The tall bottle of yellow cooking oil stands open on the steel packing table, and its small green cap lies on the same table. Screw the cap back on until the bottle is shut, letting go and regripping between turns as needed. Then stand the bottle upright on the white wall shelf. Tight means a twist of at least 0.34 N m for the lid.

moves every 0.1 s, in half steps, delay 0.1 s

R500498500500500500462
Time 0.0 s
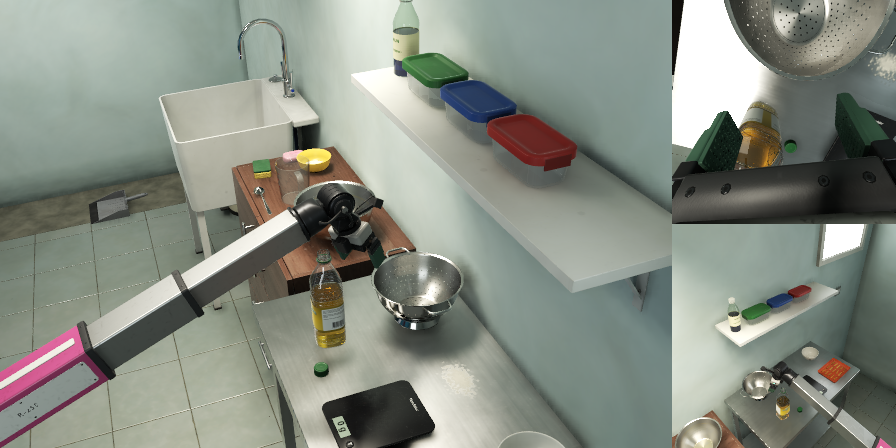C532 R507759619529595514576485437094e471720602

R507498487498490501500
R516498470496474500500
R525498447491458500500
R531500431489446501500
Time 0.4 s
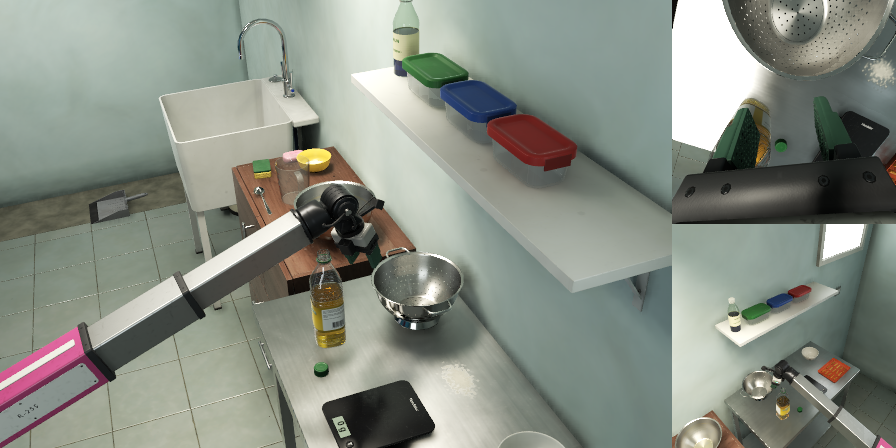C532 R509759616528595515583484447056e473719600

R530502420489440501500
R525506416489436501500
R509510415487434500500
R498516414487434500500
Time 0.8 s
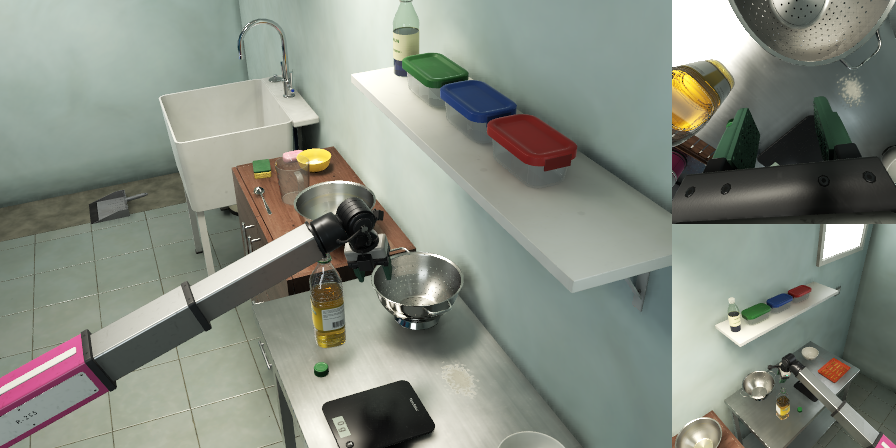C532 R514760600520596518598482487056e481719585

R480524419487434500500
R463530425487434500500
R448534436487434500500
R438538448487434500500
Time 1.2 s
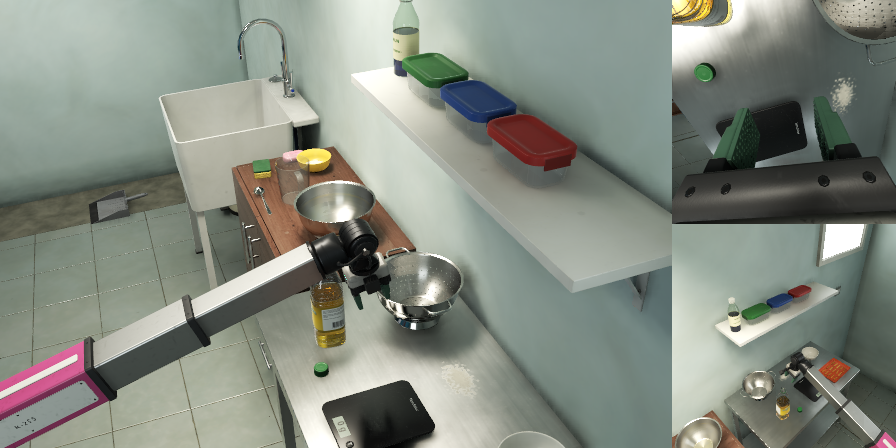C532 R509766584512598516593483533056e481723571

R434544461487434502500
R431550469487434502500
R431556478487436500500
R434560488487436500500
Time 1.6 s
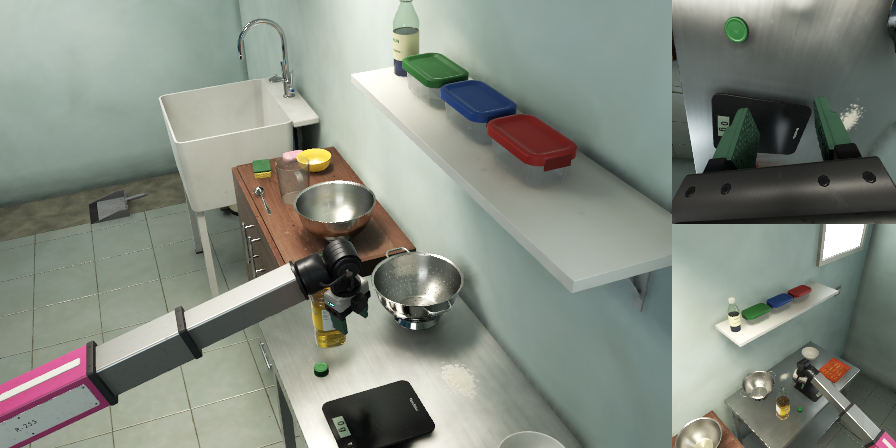C532 R496775576505599512568488572056e472731564

R437558495487436502500
R443556502487440502500
R450552507489446501500
R458546510491452500500
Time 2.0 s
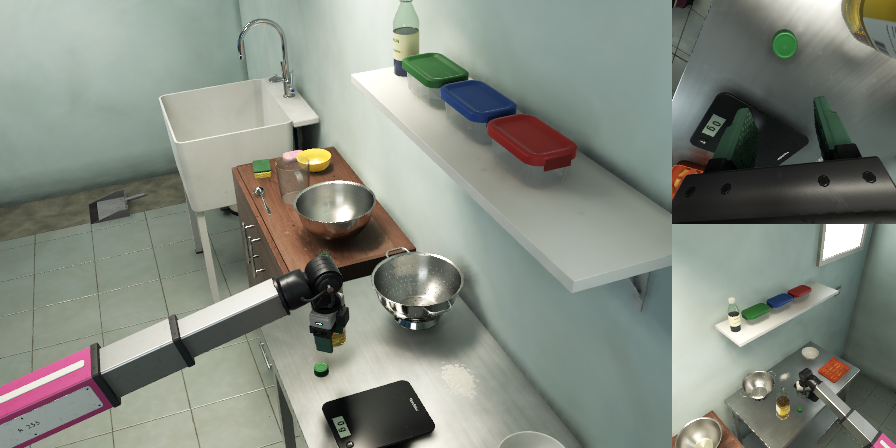C532 R483787575501600504531496595056e461742566

R467536510494466501500
R473528509496480500500
R483518506
R493508504
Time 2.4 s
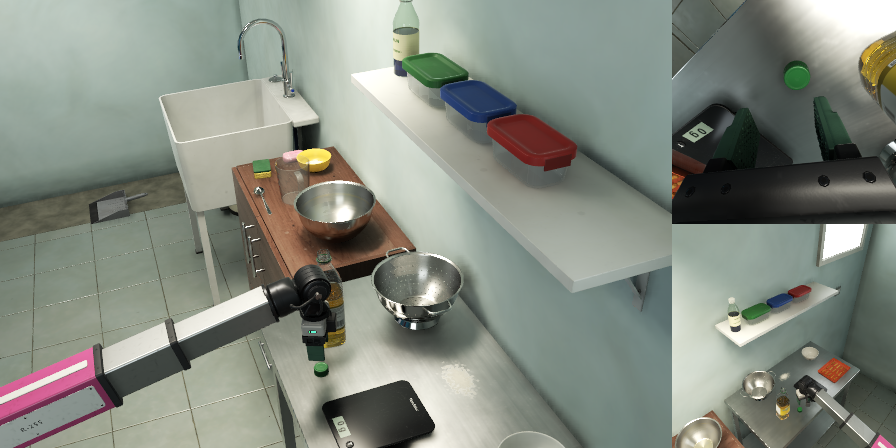C532 R477794577500600500510500599056e454749569

hold
hold
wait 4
R501496497
hold
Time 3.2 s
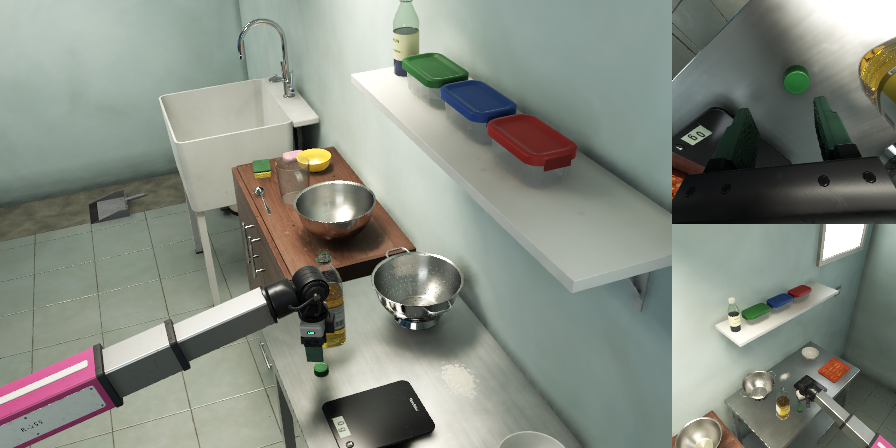C532 R476795577500600500510500599056e453750570

hold
hold
R502516508
R505534515500498500500
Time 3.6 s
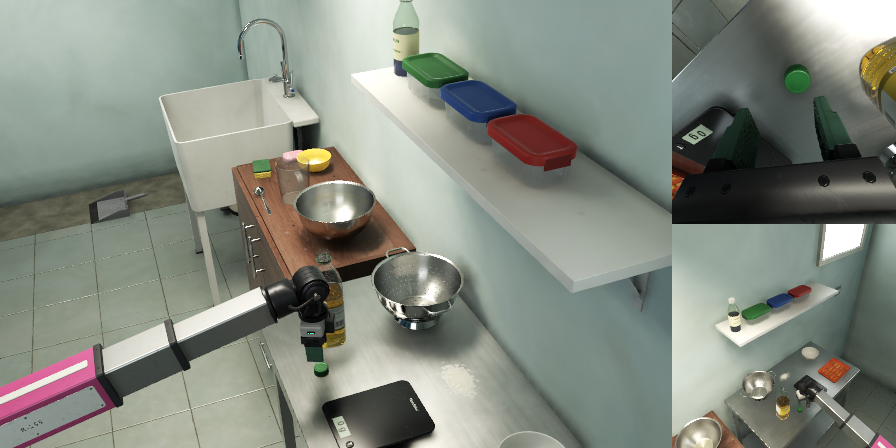C532 R476795577500600500510500599056e453750569

R507550519
R506556517
R504558513
R502552508500498500500
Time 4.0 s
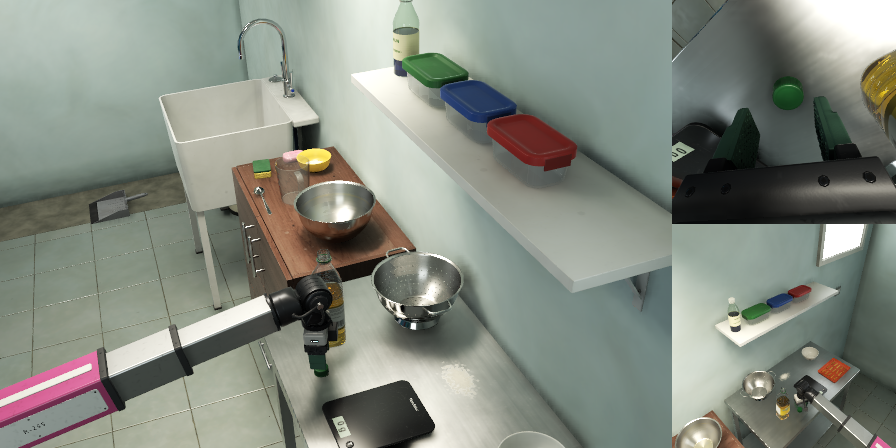C532 R477806581500600500510500600056e454758572

R502544504
R501536502
R500528500
R500522500
